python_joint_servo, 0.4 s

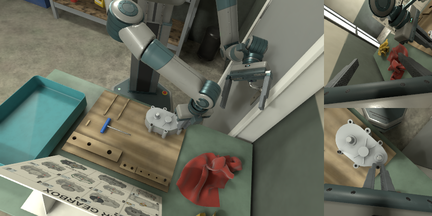R joints 76 -9 -101 50 -89 80 -132, 629 125 77, -14 -3 -99, -20 98 0, 15. L joints 8 27 4 128 38 -63 132, 643 289 268, 88 -32 -36, -48 -55 -68, 128. Torso joints 815. Base. Camera 1041 -102 757, -58 17 -79, 4 98 18
right.servo_j([1.335, -0.165, -1.763, 0.866, -1.547, 1.395, -2.301])
right.gripper.move(0.015)
left.servo_j([0.134, 0.467, 0.065, 2.236, 0.659, -1.106, 2.297])
left.gripper.move(0.128)
torso.move(0.815)
base.move(0.000, 0.000, 0.000)

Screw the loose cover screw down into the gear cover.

right.servo_j([1.334, -0.160, -1.762, 0.871, -1.544, 1.391, -2.109])
right.gripper.move(0.000)
